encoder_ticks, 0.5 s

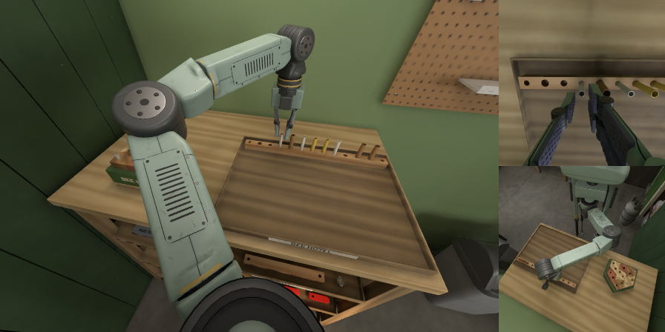R joints -37 113 84 85 66 97 -40, 756 -89 99, 0 -1 -100, -19 -98 1, 20. Torso joints 598. Base. Head 2 45. Camera 238 3 450, 71 2 -70, 3 -100 0
1626,3339,2999,3020,2804,3156,1587,20,598,0,0,2048,2069,2557

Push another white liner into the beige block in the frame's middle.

1625,3334,3004,3029,2809,3148,1584,9,598,0,0,2048,2069,2557
